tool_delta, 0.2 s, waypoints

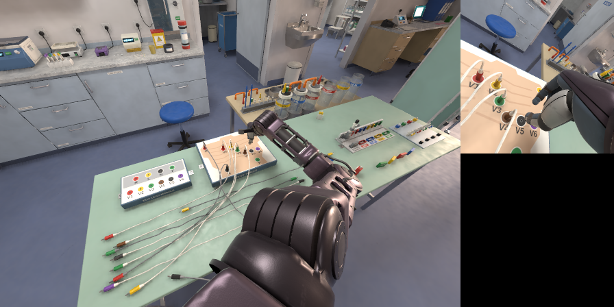R 84 508 545, -7 100 4, -8 -5 100, 8, tips 13 25 104, 13 54 105, 5 37 62, -8 34 56, -18 33 50. Base. Head -56 48. Camera 1481, 0 74 67, 100 0 0

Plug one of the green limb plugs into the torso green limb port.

R422469479489472487501t500500500i500500500m500500499r500500500l500500499 B500500500
